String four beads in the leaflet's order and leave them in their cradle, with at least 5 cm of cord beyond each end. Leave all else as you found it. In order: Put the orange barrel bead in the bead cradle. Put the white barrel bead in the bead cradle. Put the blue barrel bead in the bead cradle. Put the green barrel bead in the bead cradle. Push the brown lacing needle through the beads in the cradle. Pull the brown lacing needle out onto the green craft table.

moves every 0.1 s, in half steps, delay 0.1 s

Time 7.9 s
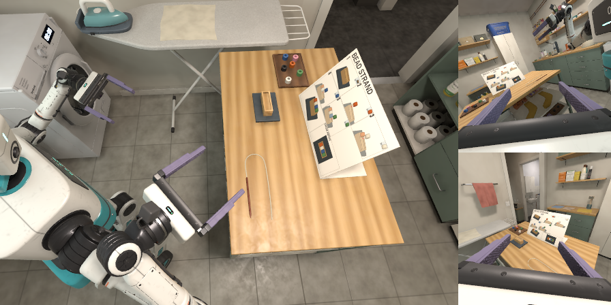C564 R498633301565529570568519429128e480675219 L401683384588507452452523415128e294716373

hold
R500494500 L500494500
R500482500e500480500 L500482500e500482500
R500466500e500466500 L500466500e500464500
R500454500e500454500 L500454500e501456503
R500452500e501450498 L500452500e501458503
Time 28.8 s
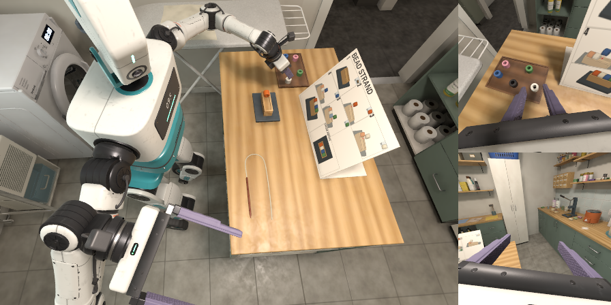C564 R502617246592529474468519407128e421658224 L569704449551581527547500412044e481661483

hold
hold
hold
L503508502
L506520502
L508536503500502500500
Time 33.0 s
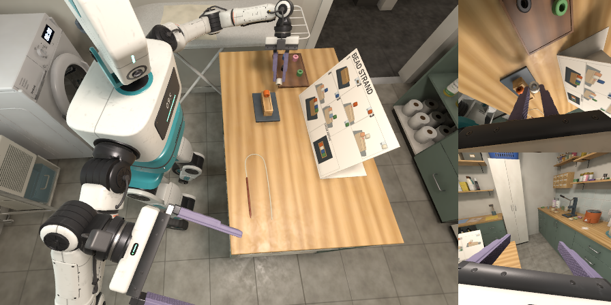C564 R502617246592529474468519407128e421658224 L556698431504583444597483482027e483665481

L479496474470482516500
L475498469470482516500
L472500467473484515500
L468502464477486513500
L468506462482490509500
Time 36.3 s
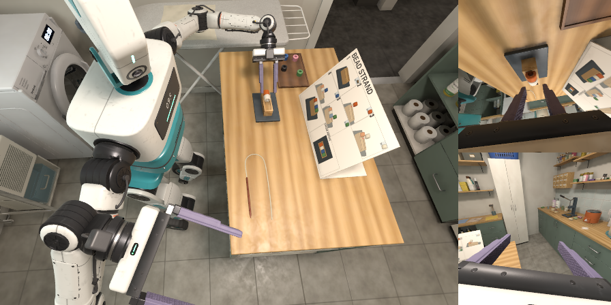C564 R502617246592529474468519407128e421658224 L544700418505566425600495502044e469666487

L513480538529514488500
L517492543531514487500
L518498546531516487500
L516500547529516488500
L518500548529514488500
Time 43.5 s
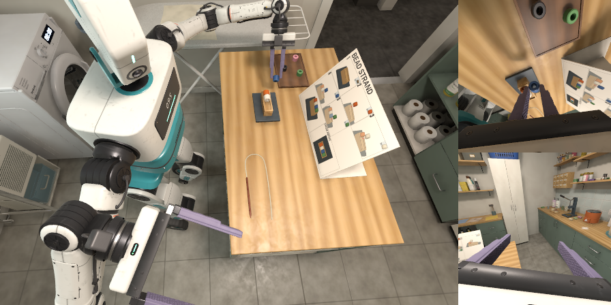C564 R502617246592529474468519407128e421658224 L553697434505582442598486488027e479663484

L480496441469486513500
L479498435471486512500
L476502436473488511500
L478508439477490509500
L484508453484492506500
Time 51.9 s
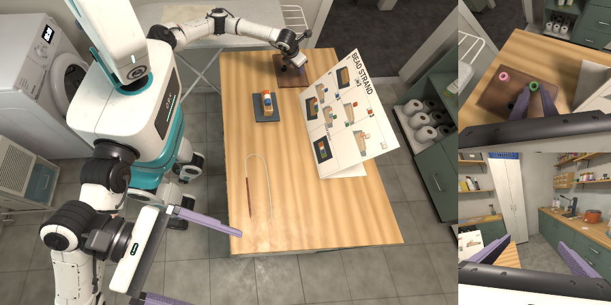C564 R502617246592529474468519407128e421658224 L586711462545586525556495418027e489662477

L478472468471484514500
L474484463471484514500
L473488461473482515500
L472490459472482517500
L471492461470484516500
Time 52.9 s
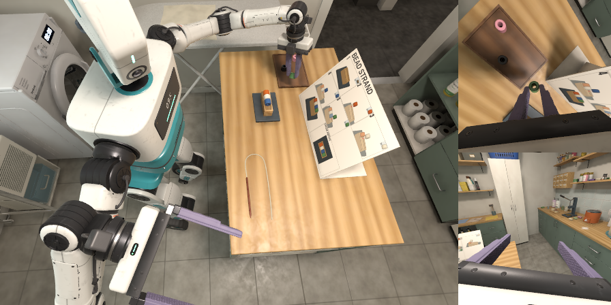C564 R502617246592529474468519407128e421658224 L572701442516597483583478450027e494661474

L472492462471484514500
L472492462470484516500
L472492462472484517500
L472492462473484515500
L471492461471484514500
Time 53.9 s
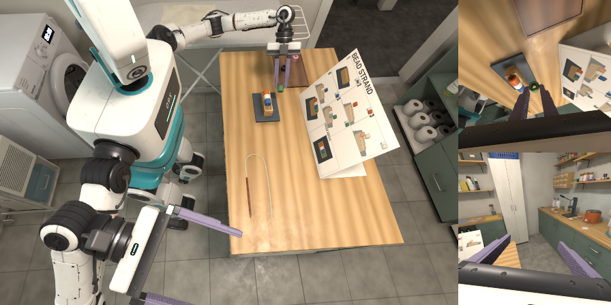C564 R502617246592529474468519407128e421658224 L556697420503577436599488491027e484668479

L463504451474486514500
L463506451478488512500
L469506457483492508500
L480506472489496505500
L490504486493498503500
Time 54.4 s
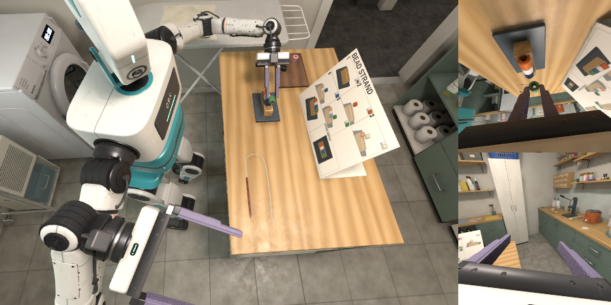C564 R502617246592529474468519407128e421658224 L546698407505561421600499506027e473671483

L496502495
L498500499
hold
hold
L500512500
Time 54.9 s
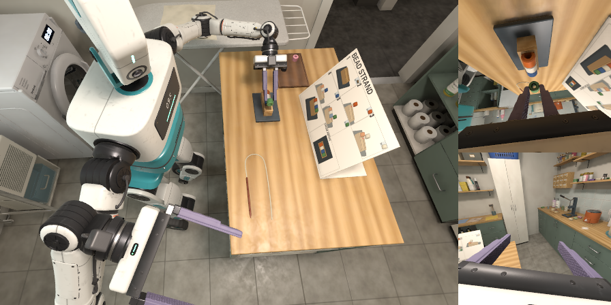C564 R502617246592529474468519407128e421658224 L545698405505559419600500506027e471672484

L500522500
L501526503
L499528504
L501522503501498498500
L501516503
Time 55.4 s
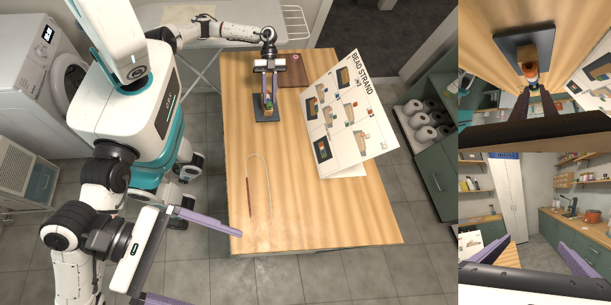C564 R502617246592529474468519407128e421658224 L545704405505559419600500507027e471673483

L499512502
L500512500
hold
hold
hold
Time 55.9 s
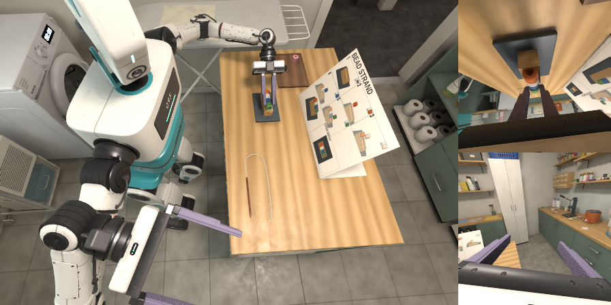C564 R502617246592529474468519407128e421658224 L545707406506559419600500507027e470674484

hold
R503504502499498502500
R508510503499494504500
R513516506499490509500e509504501
R517520511498488511500e512504501
R519526515498484513500e513506502
R523532520496478517500e516508501
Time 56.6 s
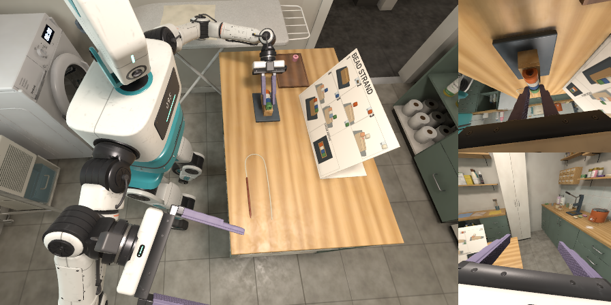C564 R504620247592534480473516405128e422659224 L545707406506559419600500507027e470674484

R527534525495472518500e523510501
R527538532495468518500e527510503
R527540539495464518500e527510503
R529542546493460517500e527510503
R528540552493456517500e534508503
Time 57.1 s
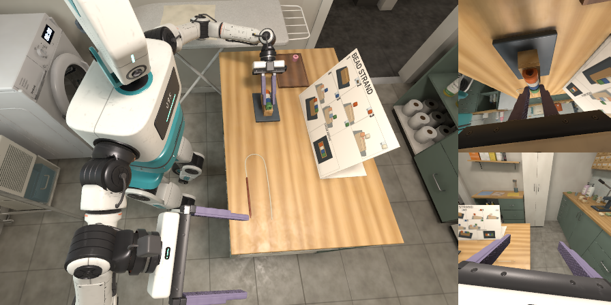C564 R511630255587550503499509400128e428662225 L545707406506559419600500507027e470674484

R526540558494452516500e537506506
R523538563494448513500e540506508
R520536567492446512500e543504507
R518532570494444508500e545498508
R513528571496444507500e545496508
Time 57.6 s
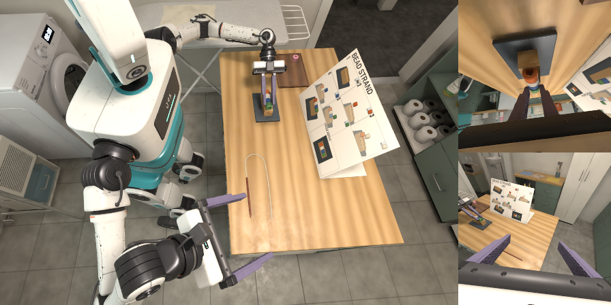C564 R518641272568563537544505410128e439663226 L545707406506559420600500507027e470674484

R509524569495446504500e547490510
R508520568497446501500e544488510
R504518565500448500500e541486511
R502516562500450500500e541482511
R501514556499454497500e537480510
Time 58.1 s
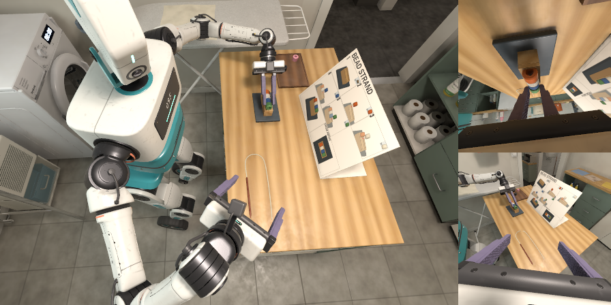C564 R520648291538567564583505445128e451660229 L545707406506559419600500507027e470674484

R501512549501458496500e532480510
R500510543502460497500e532476510
R500510539501466498500e528476509
R502508533502470497500e523478508
R501506527502474497500e517480507
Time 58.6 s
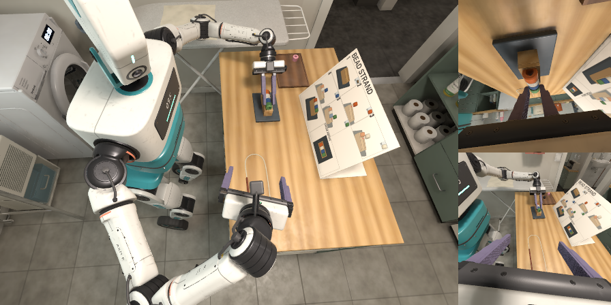C564 R521651305511566574598503483128e461654232 L545707406506559419600500507027e470674484

R503506521502478497500e517480507 Le501508496
R502504518502482497500e516480506
R501504513501486498500e509488504
R502502508501490498500e508488503
R501502506501494498500
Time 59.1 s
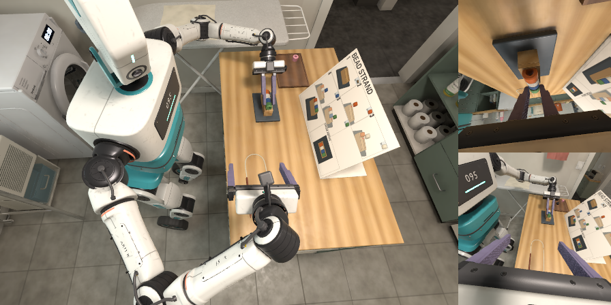C564 R521652311496565576600501504128e466649233 L545707406506559419600500507027e469674483

hold
R502500501
hold
R500500500
hold
L499504497500500500510
L501504496499502502507
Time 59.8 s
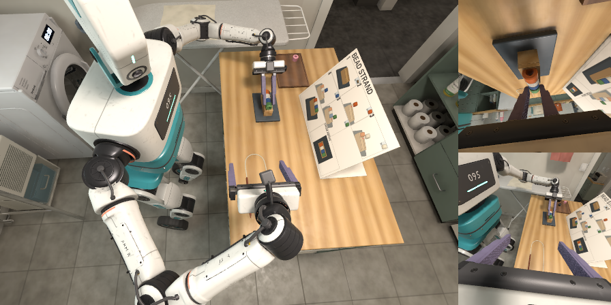C564 R521652312495564577600500507128e466648234 L545707406506559419600500507027e470675483

L499504494501502503500
L501492496502500501500
L500478500506500499500
L501460503510500499500
L499450502513500502500
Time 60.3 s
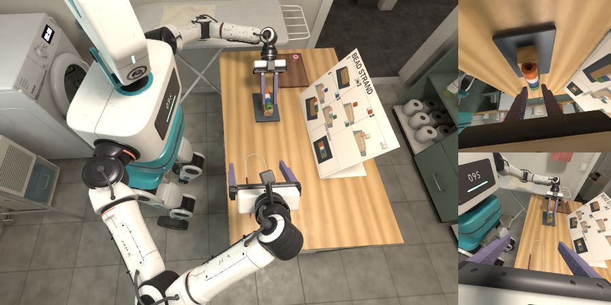C564 R521652312495564577600500507128e466648234 L545704405505561421600500506035e471674483

L500450500513500502500
L500456500512500501500
L499470502507500500500
L500482500503504495500
L500492500504524476500
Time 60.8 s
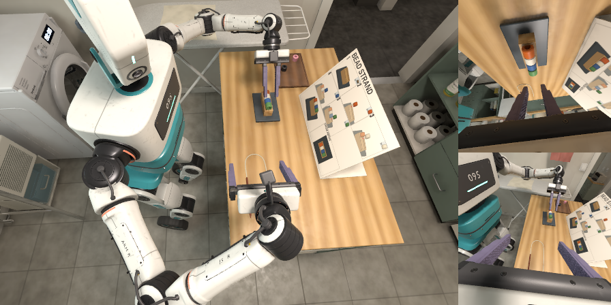C564 R521652312495564577600500507128e466648234 L544693405505569428600500506034e475668484

L501498498504544455500
L500500500504560437500
L500500500505570428500
L500500500505572424500
L500500500505572424500
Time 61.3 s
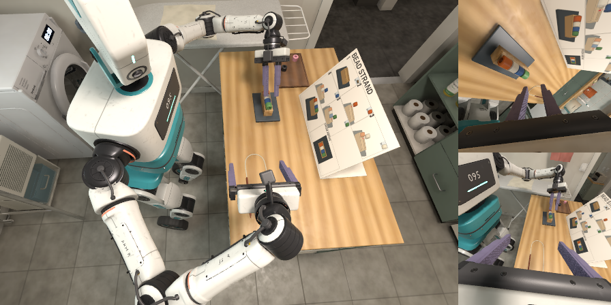C564 R521652312495564577600500507128e466648234 L545692405505569428577451458034e477670482

L500502500505574424500
L501500498505574424500
L500500500505572424500
L500500500506570427500e501516488
L500500500505560438500
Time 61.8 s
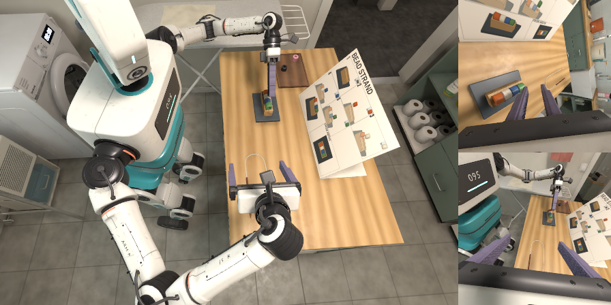C564 R521652312495564577600500507128e466648234 L545692405505569428486429431034e477673481

L499500497502546453500
L496502488502526472500
L492502473502512487500
L481504449502514487500
L475506430502518482500
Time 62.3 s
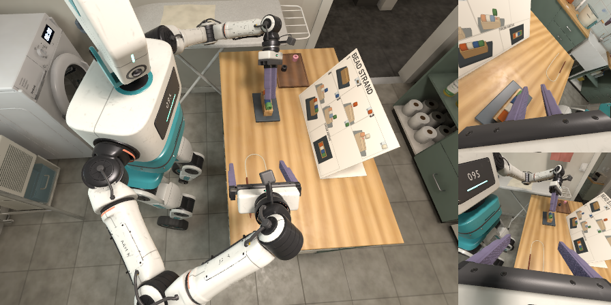C564 R521652312495564577600500507128e466648234 L543692401505569428444443440034e477676478

L469506417503520481500
L466506410503522478500
L466506407503522478500
L466506407503522478500e529528457
L466508407503524478500e531530451
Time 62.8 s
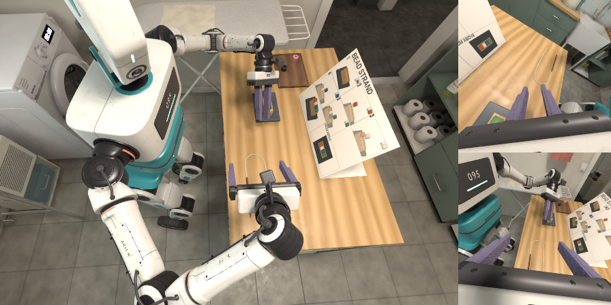C564 R521652312495564576600500507128e466648234 L534694376505571430422459453034e483682471

L466508407501524477500
L466508407501524477500
L465508409504524476500
L468510408504522476500
L470516408503522478500
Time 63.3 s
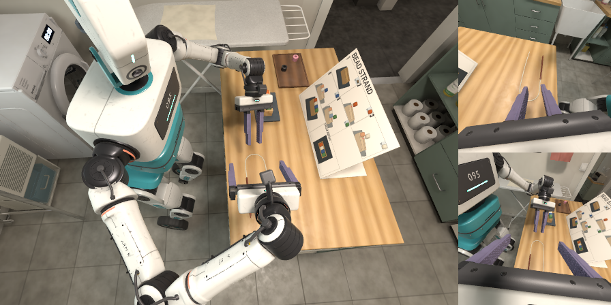C564 R521652312495564576600500507128e466648234 L524697350505572431406480472034e492688456

L477524412502522479500
L486532421501520481500
L495536436501516484500
L500534454501510488500
L502526472500506493500
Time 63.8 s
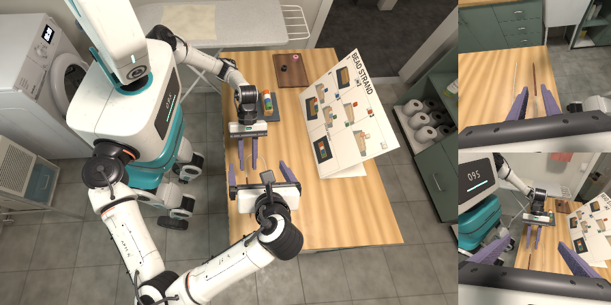C564 R521652312495564576600500507128e466648234 L520705329505573432401498490034e498691439

L501516484501504496500
hold
L501500498
hold
hold
L501508498500500500490
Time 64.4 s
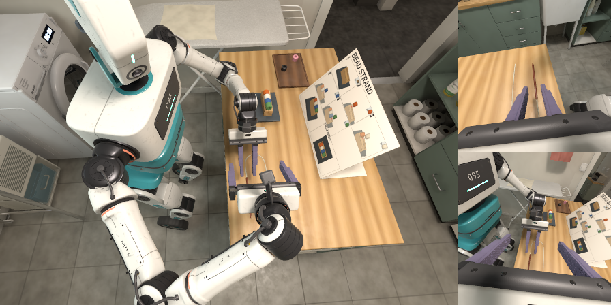C564 R521652312495564577600500507128e466648234 L520708326506573432400500492034e498692436

L501520498
L501534496499500502500
L501546496e480520501
L499548497e480520501
L501540498500502500500e484514502
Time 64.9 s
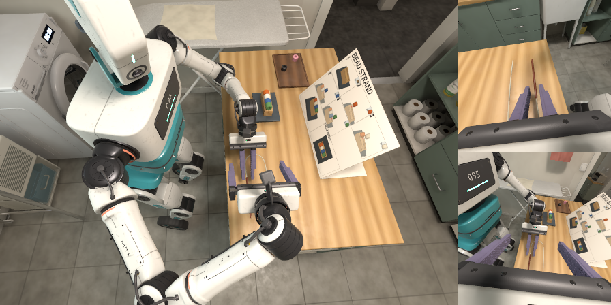C564 R521653312495564577600500507128e466648234 L520716325505573432400499493024e495695436

L503528499
L500516500
hold
L500502500
hold
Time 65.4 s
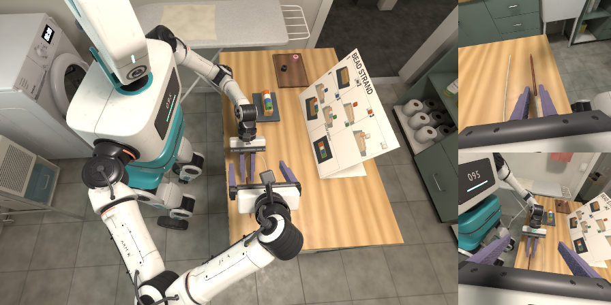C564 R521652312495564577600500507128e466648234 L521722324504573432400500493024e493697437

hold
R500500500500500500460 L500500500500500500476
R500500500500500500460
R500500500500500500460
hold
R500500500500500500460
R500500500500500500460
R500500500500500500460
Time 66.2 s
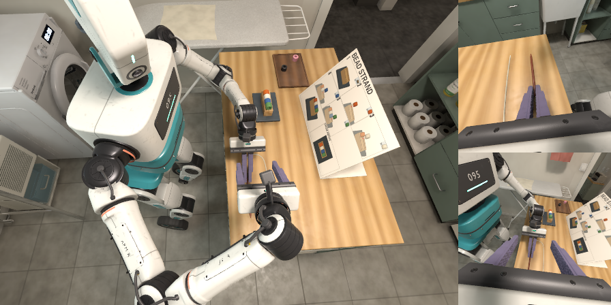C564 R521652312495564577600500507088e466648234 L521722324504573432400500493007e493698437

R500500500500500500460
R500500500500500500460
R500500500500500500460
R500500500500500500474
hold
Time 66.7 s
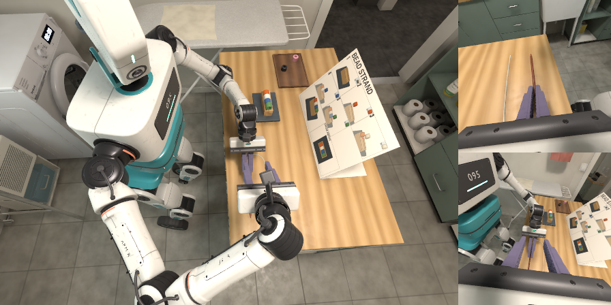C564 R521652312495564577600500507048e466648234 L521722324504573432400500493007e493698437

hold
hold
R501500503 L499498502
R503504507 L501488506
R504508515 L502472511
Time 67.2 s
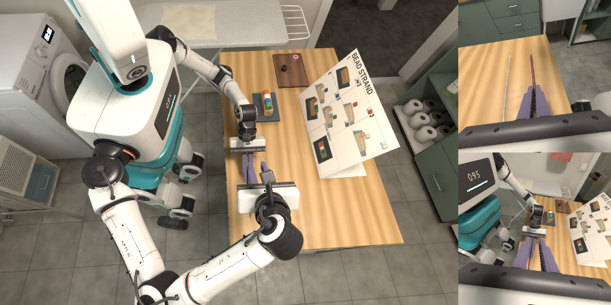C564 R521652312495564577600500507024e466648234 L520722325504573432400500493007e493697437

R509512526 L502450526
R514516536 L503436543
R518520548 L499442567
R520524559 L495460586
R523528563 L492476598
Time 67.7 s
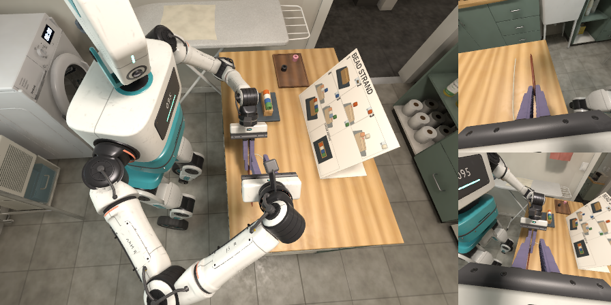C564 R524656320495564577600500507024e471650237 L521708335505573432400500493007e495692444

R524528564 L491488603
R524528564500500500500 L491494603
R524528564 L490496604
R523530563 L492494605e432456587
R523528563 L492494605
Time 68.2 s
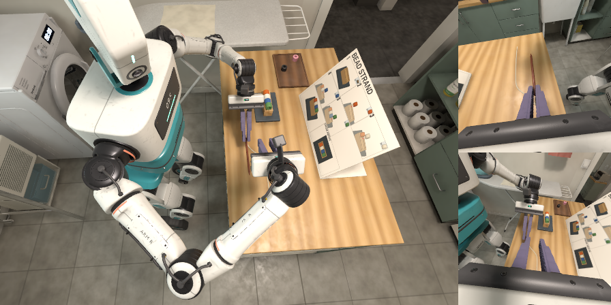C564 R531664338494564576600501507024e481653246 L519704363505573432400500493007e482683470

R524528564 L490494604
R523526563 L491494600
R518522548 L494496578
R514516533 L495496557
R511514527 L497496548e469406528
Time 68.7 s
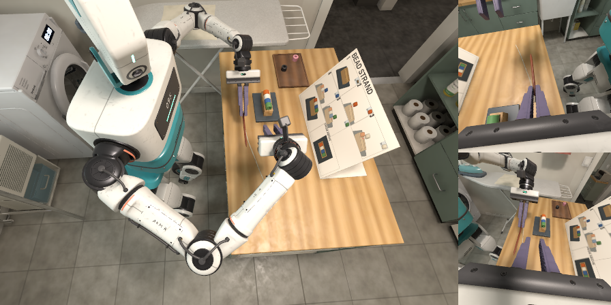C564 R537672355494564576600501507024e489656257 L516702390505573432400500493007e462663490

R510512528 L494498542499502502500e486360522
R513516538 L493498553e487328506
R517522550 L496496582500498500500e470346492
R521528558 L499492603
R521532562499500497500 L494490606501500498500
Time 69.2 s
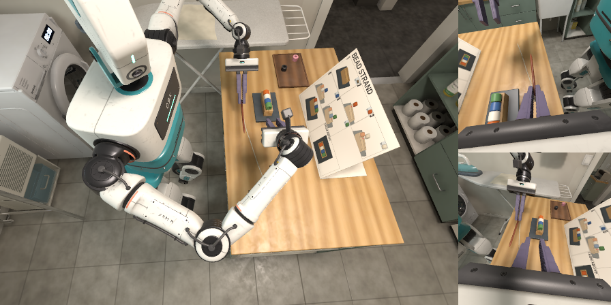C564 R541677365494564576600501507024e493657265 L515702406504573432400499493007e455626494

R518536563 L495494605
R515540561 L501496602
R510546557 L512500600
R506550552 L526502597
R503554550 L540506592
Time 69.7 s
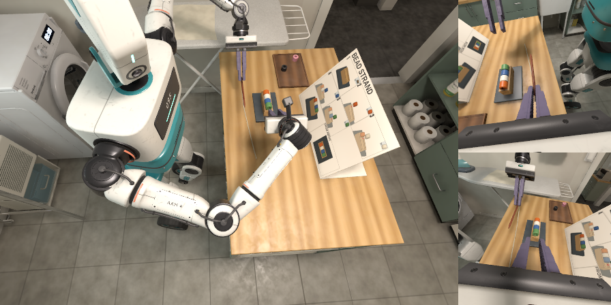C564 R545687382494565576600500508024e498660279 L516700436505573432400500493007e446616492

R499556548 L554510584
R498552542 L566512578
R499546538 L569514573
R498540532 L564518562
R498532525 L553526547
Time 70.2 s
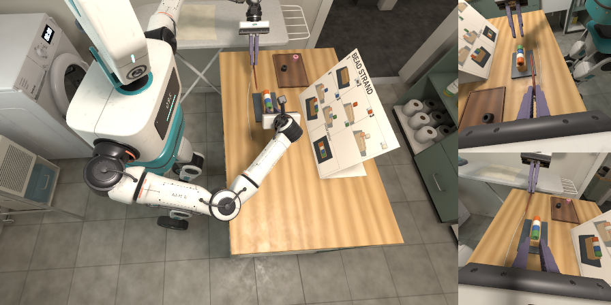C564 R545702395494564576600500507024e498666289 L532701460505573431400500494007e456636495

R501522517 L537530527
R499514512 L520528509
R498508506 L510520499
hold
hold
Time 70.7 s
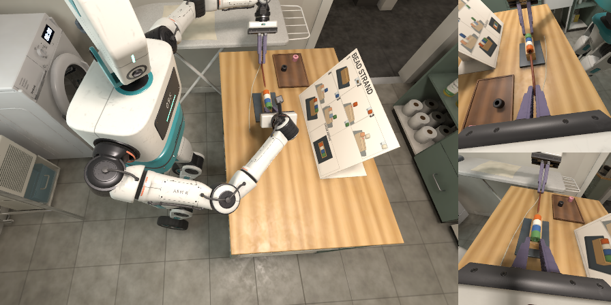C564 R545708400495565576600500507024e498669294 L540708467505573432400500493007e465654492

hold
R502498497 L499500490
R503498495 L499500480
R501498496502500501500 L501500474
R499500497 L503500471
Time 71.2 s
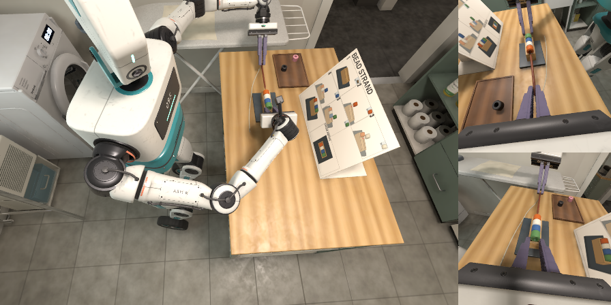C564 R545708399495565576600500507024e498669293 L540708464505573432400500493007e465653492

L503500466497498501500
L503500463
L502500458500500500500
L503500452
L503500452
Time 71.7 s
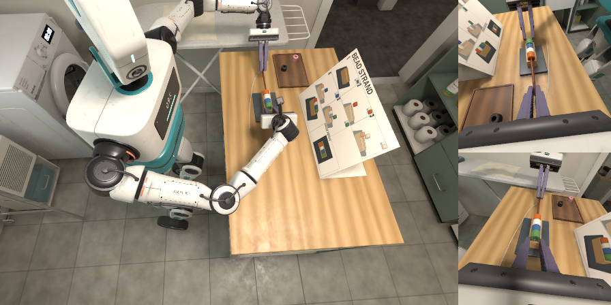C564 R545708399494564577600500507024e498669293 L541708454505573432400500493007e463652493

L503500452
L504498455
L503498459
L503500459
L503500459
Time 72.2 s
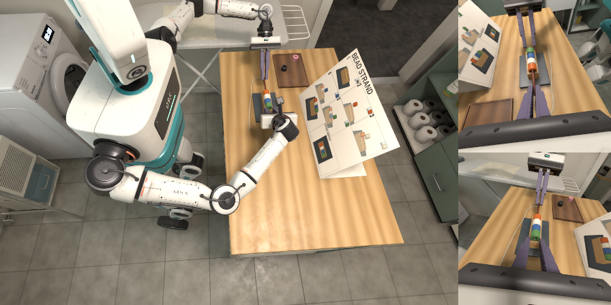C564 R545708399494564577600500507024e498669293 L542708442505573432400499493007e464653492

L502500461
L504500462
L504500469
L500500478
L499500490503500499500
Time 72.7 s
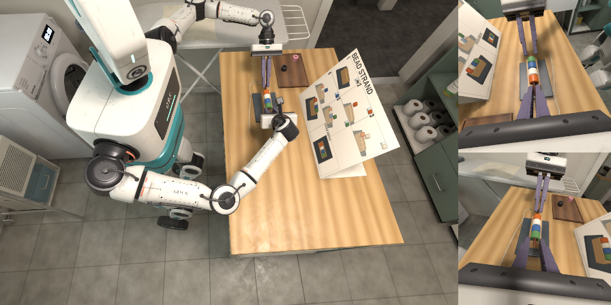C564 R545708399494564577600500507024e498669293 L543708431505573432400499493007e466656491

L499500497506500499500
L500500500504500501500
L502500501
L502500501497500501500
L500500500493500500500
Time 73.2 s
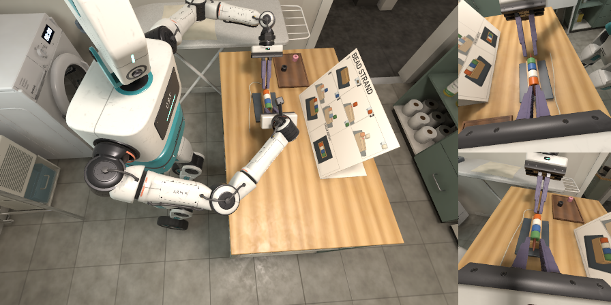C564 R545708399494564577600500507024e498669293 L543708430505575434400500493007e467657491

hold
hold
hold
hold
hold
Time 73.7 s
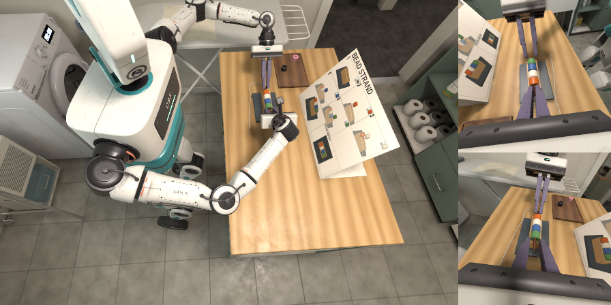C564 R545708399494564577600500507024e498669293 L543708430505573432400499493007e466657491

R500500500500500500476
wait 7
L500500500500500500527
hold
hold
hold
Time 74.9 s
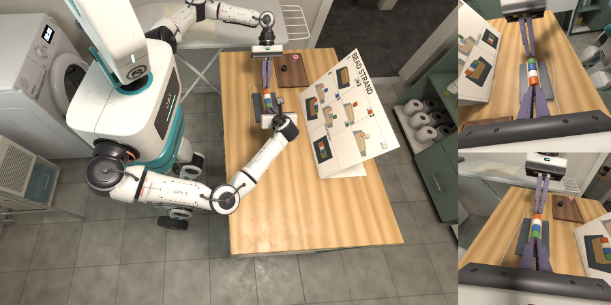C564 R545708399494564577600500507007e498669293 L543708430505573432400500493007e466657491

hold
hold
R501500496 L501496503
R502500482 L499484509
R503500463 L498466521
